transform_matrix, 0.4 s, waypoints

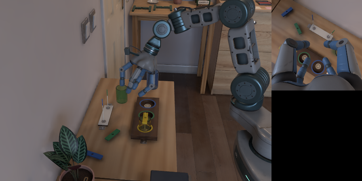R 530 -290 125, 44 19 -87, -30 -89 -35, 65, tips 0 -42 158, 42 0 157, 0 42 158, -43 0 158. Base. Camera 571 705 714, -5 -85 -52, -100 5 0
matrix: 0.844 -0.300 0.445 0.530 -0.418 -0.888 0.192 -0.290 0.337 -0.348 -0.875 0.125; gripper: 0.065; thumb: 0.000 -0.042 0.158; index: 0.042 0.000 0.157; middle: 0.000 0.042 0.158; ring: -0.043 0.000 0.158
base: 0.000 0.000 0.000

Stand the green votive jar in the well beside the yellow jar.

matrix: 0.473 -0.728 0.496 0.556 -0.806 -0.585 -0.090 -0.352 0.355 -0.357 -0.864 0.130
